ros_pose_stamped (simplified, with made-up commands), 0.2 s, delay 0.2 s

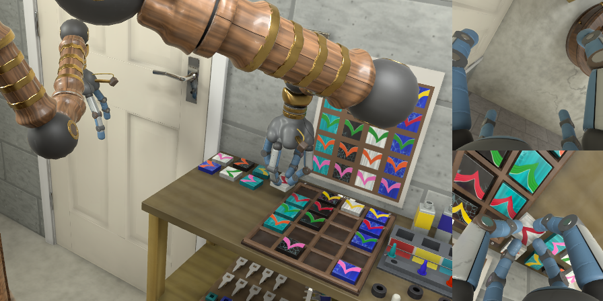R 705 -210 865, 1 0 -100, 1 100 0, 32, tips 0 -25 178, 27 -1 178, 0 26 178, -28 -1 178. L 519 435 854, 0 0 -100, 0 -100 0, 195, tips 0 110 179, 110 0 179, 0 -110 179, -110 0 179. Base. Camera -280 -710 1461, 73 52 -44, 61 -78 10
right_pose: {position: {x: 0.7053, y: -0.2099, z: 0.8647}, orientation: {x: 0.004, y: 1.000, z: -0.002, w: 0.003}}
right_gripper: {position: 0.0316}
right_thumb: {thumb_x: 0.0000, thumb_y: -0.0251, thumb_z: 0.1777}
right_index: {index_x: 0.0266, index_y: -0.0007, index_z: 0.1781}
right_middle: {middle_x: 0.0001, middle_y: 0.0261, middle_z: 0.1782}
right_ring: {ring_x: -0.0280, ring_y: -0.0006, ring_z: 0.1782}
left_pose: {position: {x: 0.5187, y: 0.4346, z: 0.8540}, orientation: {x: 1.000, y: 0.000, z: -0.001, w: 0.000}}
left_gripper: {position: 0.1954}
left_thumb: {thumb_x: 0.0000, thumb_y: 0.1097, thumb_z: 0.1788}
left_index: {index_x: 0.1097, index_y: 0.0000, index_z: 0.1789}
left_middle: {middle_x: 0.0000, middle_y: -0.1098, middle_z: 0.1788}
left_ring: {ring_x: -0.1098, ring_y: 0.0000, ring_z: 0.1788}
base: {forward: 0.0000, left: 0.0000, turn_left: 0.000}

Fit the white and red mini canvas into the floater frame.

right_pose: {position: {x: 0.7098, y: -0.2787, z: 0.8733}, orientation: {x: 0.259, y: 0.966, z: -0.001, w: 0.002}}
right_gripper: {position: 0.0171}
right_thumb: {thumb_x: 0.0000, thumb_y: -0.0140, thumb_z: 0.1727}
right_index: {index_x: 0.0086, index_y: 0.0004, index_z: 0.1692}
right_middle: {middle_x: 0.0001, middle_y: 0.0081, middle_z: 0.1693}
right_ring: {ring_x: -0.0099, ring_y: 0.0004, ring_z: 0.1692}
left_pose: {position: {x: 0.5187, y: 0.4341, z: 0.8541}, orientation: {x: 1.000, y: 0.000, z: -0.001, w: 0.000}}
base: {forward: 0.0001, left: 0.0001, turn_left: 0.000}
